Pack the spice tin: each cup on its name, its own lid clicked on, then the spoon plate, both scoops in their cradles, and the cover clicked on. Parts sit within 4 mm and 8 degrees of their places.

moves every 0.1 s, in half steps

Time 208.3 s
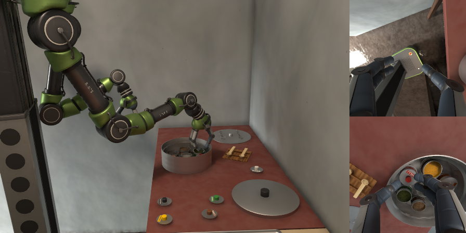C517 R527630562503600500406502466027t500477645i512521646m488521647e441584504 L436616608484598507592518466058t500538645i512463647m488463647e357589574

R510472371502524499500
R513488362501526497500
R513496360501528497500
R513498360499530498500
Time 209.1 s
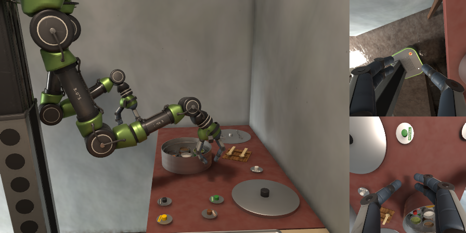C517 R532626518505600500400505497027t500478645i512521646m488522647e432590488 L436616608484598507592518466058t500538645i512463647m488463647e357589574

R513514362498532497500
R511534380498528497500
R510558403499522498500
R505570435499514498500
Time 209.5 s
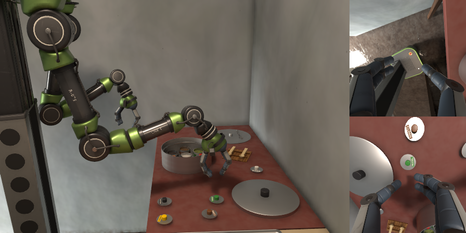C517 R534631497506600500401506513027t500478645i512521646m488522647e429591484 L436616608484598507592518466058t500538645i512463647m488463647e357589574

R500564463499508498500
R498544485
hold
hold
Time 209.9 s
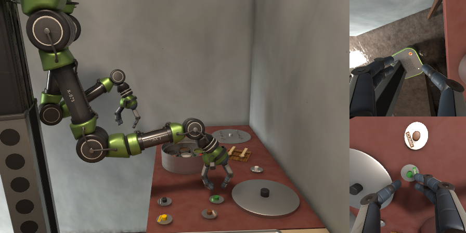C517 R535640493507600499402507516027t500478645i512521646m488522647e428591483 L436616608484598507592518466058t500538645i512463647m488463647e357589574

R498502501
hold
hold
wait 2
R499508498
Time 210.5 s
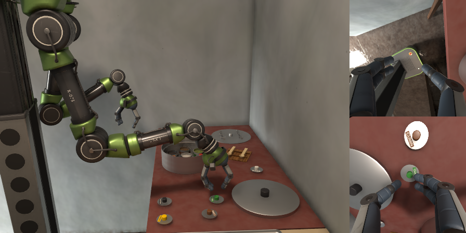C517 R535640493507600499402507516027t500478645i512521646m488522647e428591483 L436616608484598507592518466058t500538645i512463647m488463647e357589574

R499520498t500503500i500496500m500495500
R499538498t500504500m500494500
R497548499t500504500i500496500
R497548499t500504500i500495500m500494499
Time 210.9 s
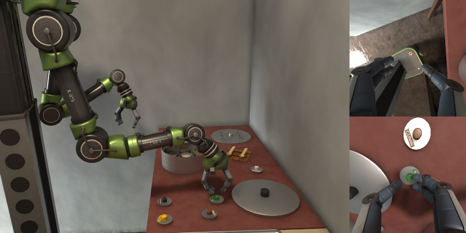C517 R535645493507600499402507516019t500481645i512518646m488517647e428591483 L436616608484598507592518466058t500538645i512463647m488463647e357589574

R497540499t500504500m500494499
R497524499t500504500i500495500m500495500
Rt500504500i500495500m500496500
Rt500499500i500495500m500501500
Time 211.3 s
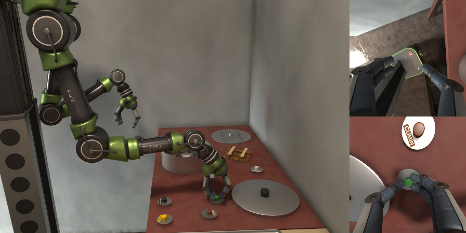C517 R535650493507600499402507516010t500485645i512513647m488512647e428591483 L436616608484598507592518466058t500538645i512463647m488463647e357589574

Rt500501500i500499500m500499500
Rt500506497i500497498m500495498
Rt500512495i500494497m500492497
Rm500492497
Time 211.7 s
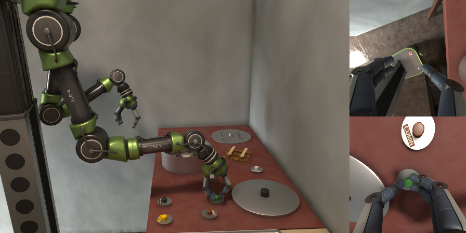C517 R534651492507600499402507516008t500487644i512511646m488511646e428591483 L436616608484598507592518466058t500538645i512463647m488463647e357589574

Rt500509497
hold
Ri500494498
R500492500t500509496i500493497m500492497
R500480500
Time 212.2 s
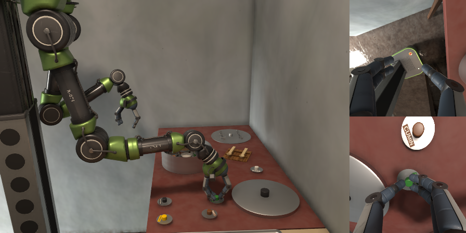C517 R534650492507600499402507516007t500487644i512511646m488511646e428591483 L436616608484598507592518466058t500538645i512463647m488463647e357589574

R499452503500504500500t500510496
R498420508500510500500
R496396525500514500500t500509497m500491497
R495384549500516500500
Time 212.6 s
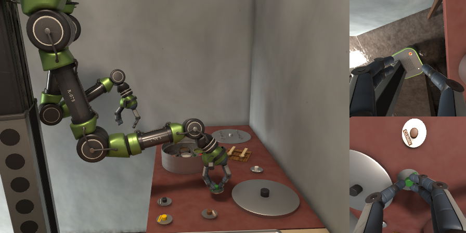C517 R534638495507600499403507521007t500487644i512511646m488511646e428591483 L436616608484598507592518466058t500538645i512463647m488463647e357589574

R491396578t500510496i500491497m500490496
R489418607t500512495i500490496m500489495
R486448627
R486472639
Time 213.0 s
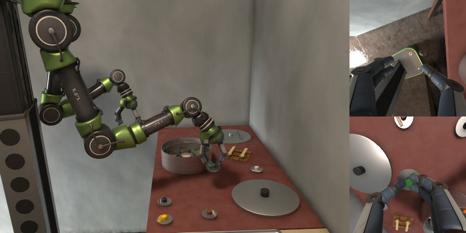C517 R533625512507600498403507525007t500487644i512511646m488510646e432590487 L436616608484598507592518466058t500538645i512463647m488463647e357589574

R486488643
R484496644
R484500644
R483500647500500500500
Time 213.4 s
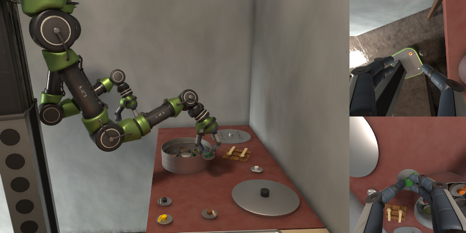C517 R531625535507600498403507525007t500487644i512511646m488510646e437587495 L436616608484598507592518466058t500538645i512463647m488463647e357589574

R485500646
R485500646500502500500
R484500644
R484500644500504500500
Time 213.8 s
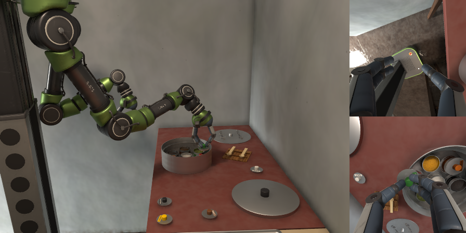C517 R528625559507600497404507526007t500487644i512511646m488510646e442583507 L436616608484598507592518466058t500538645i512463647m488463647e357589574

R483500642502504499500
R484500635502506499500
R485500613
R489498584
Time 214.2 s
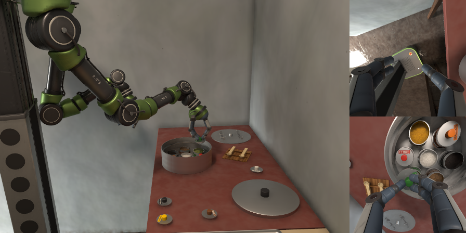C517 R526625580507600497404507529007t500487644i512511646m488510646e447574521 L436616608484598507592518466058t500538645i512463647m488463647e357589574

R493498552
hold
hold
hold
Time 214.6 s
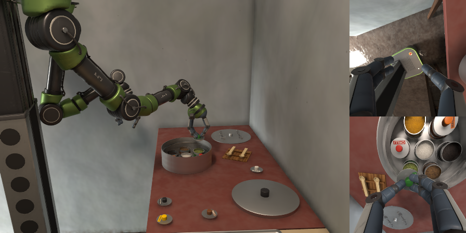C517 R526625585507600498404507529007t500487644i512511646m488510646e449571526 L436616608484598507592518466058t500538645i512463647m488463647e356589574

hold
hold
hold
R499498498
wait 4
R500498496
hold
hold
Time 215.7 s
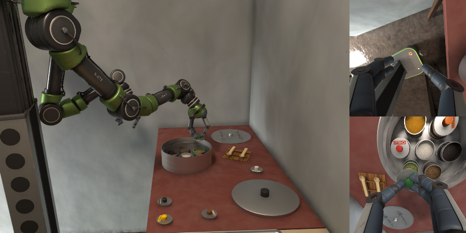C517 R526625585507600498404507529007t500487644i512511646m488510646e449571526 L436616608484598507592518466058t500538645i512463647m488463647e357589574

hold
R498510497502502503500
R498524497504502507500
R497546495505500509500
R498564497505500509500
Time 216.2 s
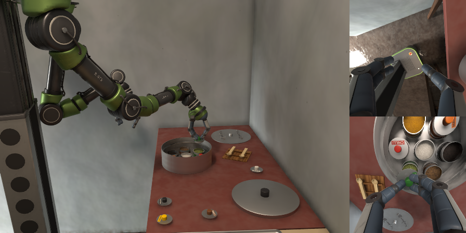C517 R526629585504600499405504529007t500487644i512511646m488510646e450570526 L436616608484598507592518466058t500538645i512463647m488463647e357589574

R498568497
R498558497
R499544498
R496534497
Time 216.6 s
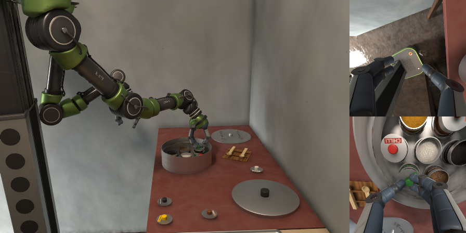C517 R526639585501600500404501529007t500487644i512511646m488510646e451569526 L436616608484598507592518466058t500538645i512463647m488463647e357589574

R497530499
R496528497
R498520497
hold
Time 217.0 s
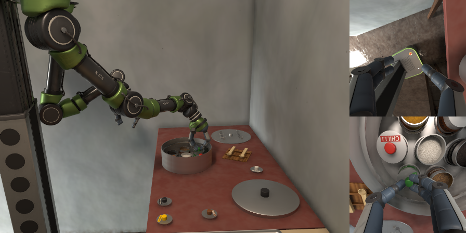C517 R526642585502600501404502529006t500487644i512511645m488510646e452568527 L436616608484598507592518466058t500538645i512463647m488463647e356588574

R498510497
R498502497
R498496497
R498490497
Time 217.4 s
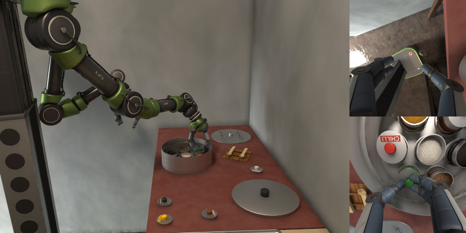C517 R526642585502600501404501529006t500488644i512511646m488510646e451569527 L436616608484598507592518466058t500538645i512463647m488463647e357589574

R498490497
R498490497
hold
hold
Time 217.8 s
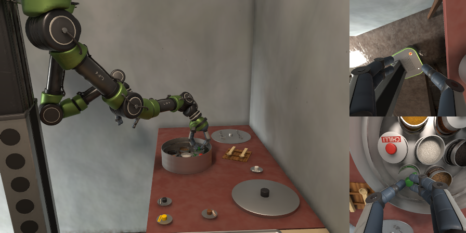C517 R526641585501600501404501529006t500488644i512511646m488510646e451569526 L436616608484598507592518466058t500538645i512463647m488463647e357589574

hold
hold
Rt500511496i500489496m500489496
hold
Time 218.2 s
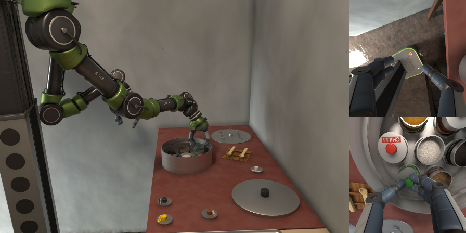C517 R526641585501600500404501529006t500488644i512511646m488510646e451569526 L436616608484598507592518466058t500538645i512463647m488463647e357589574

hold
R498504497t500506498i500495498m500494498
R498508497t500501500i500501500m500501500
Rt500499500i500502500m500502500
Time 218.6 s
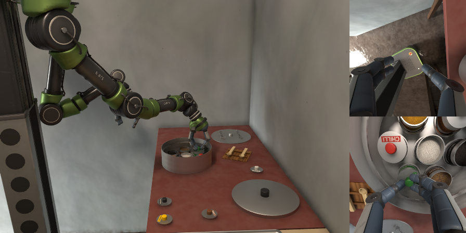C517 R526641585502600500404501529009t500487645i512513646m488512647e451569526 L436616608484598507592518466058t500538645i512463647m488463647e357589574

Rt500497500i500503500m500502500
Rt500497500m500502500
Ri500502500
Rt500500499m500502500
Rm500502500
R499492498i500501500m500502500
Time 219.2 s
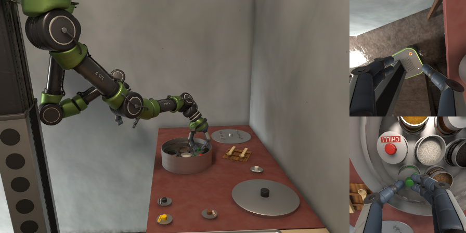C517 R526642585502600500404501529013t500484644i512515646m488514646e451569526 L436616608484598507592518466058t500538645i512463647m488463647e357589574

R499480498m500502500
R496456493t500495501i500506500m500508500
R492426482501498502500t500494501
R480416456t500494501m500505500
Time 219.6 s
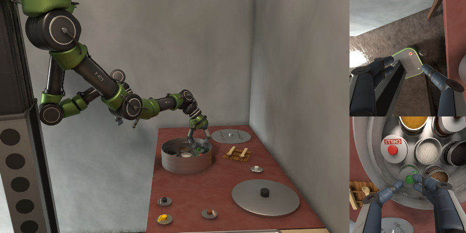C517 R525637584501600500404501529021t500481644i512519646m488520646e450571525 L436616608484598507592518466058t500538645i512463647m488463647e357589574

R466426423502500503500
R452450394500504504500t500498501
R446474374500506504500
R442488367500508504500
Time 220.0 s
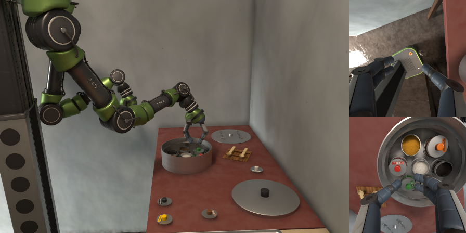C517 R519627570500600501405499530027t500478645i512521646m488521646e442580513 L436616608484598507592518466058t500538645i512463647m488463647e357589574

R442498363499508503500
R440500364499510503500
R440500364499510503500
R441498366500512504500
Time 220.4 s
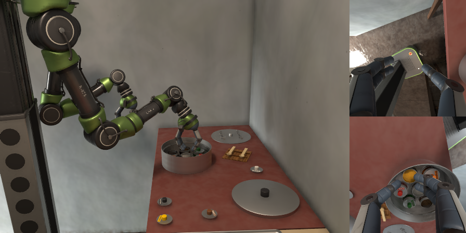C517 R510626548499600502406498535027t500477646i512521646m488521646e430589498 L436616608484598507592518466058t500538645i512463647m488463647e357589574

R441498366500514504500
R441500366500516504500
R439500367499518503500
R439500367497522504500
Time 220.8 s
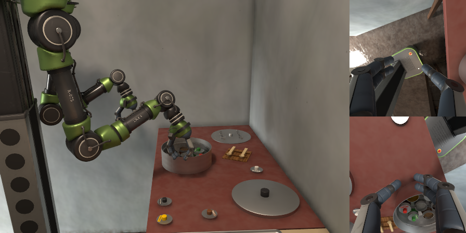C517 R501626526497600503410496543027t500477646i512521646m488521646e417592485 L436616608484598507592518466058t500538645i512463647m488463647e357589574

R439498367497524504500
R442504367500526504500
R443512369500528504500
R448534382499526503500
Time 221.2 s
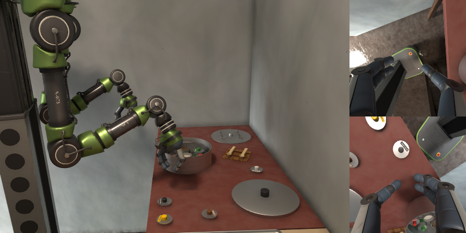C517 R491627505495600504417494555027t500477646i512521646m488521646e404593477 L436616608484598507592518466058t500538645i512463647m488463647e357589574

R456560405499522503500
R469574437498516501500
R482568464
R491546484
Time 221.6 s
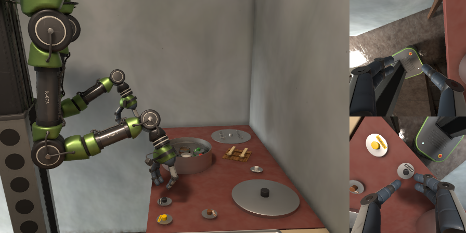C517 R486637492494600504423493564027t500477646i512521646m488521646e394591475 L436616608484598507592518466058t500538645i512463647m488463647e357589574

R497524495
R497510499500500500500
hold
R498500501
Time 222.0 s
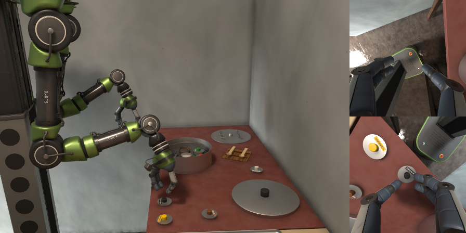C517 R485640491494600504423493564027t500477646i512521646m488521646e393591474 L436616608484598507592518466058t500538645i512463647m488463647e357589574

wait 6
R498500501
hold
hold
hold
R500510500
R502520499t500504500i500497501m500497501
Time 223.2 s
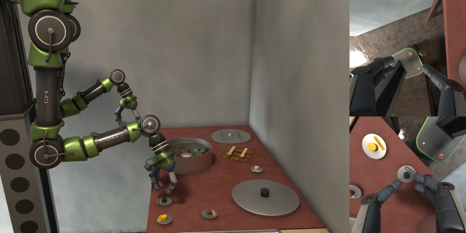C517 R485640492494600504423493564027t500477646i512521646m488521646e393591474 L436616608484598507592518466058t500538645i512463647m488463647e357589574

R502538499t500505500i500496501m500496501
R503550501502498499500t500505500i500496500m500496500
R500552500t500505500i500494500m500494500
R500542500t500505500i500494500m500494500
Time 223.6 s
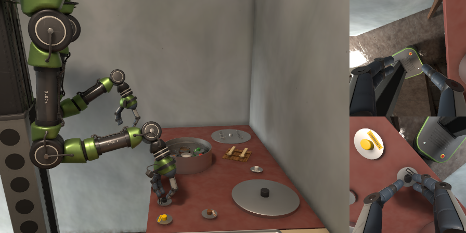C517 R486648492494600505423493563017t500483646i512516647m488517647e393591475 L436616608484598507592518466058t500538645i512463647m488463647e357589574

R499526498t500505500i500495500m500495500
Rt500505500i500494500m500494500
Rt500501499i500498499m500498499
Rt500506497i500494497m500494497
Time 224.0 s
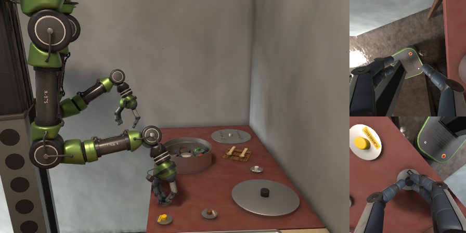C517 R486650492495600505423493563009t500487646i512513647m488513648e393591475 L436616608484598507592518466058t500538645i512463647m488463647e357589574

Rt500511495i500490496m500490496
Rt500514494i500488495m500488495
hold
hold
R498488501
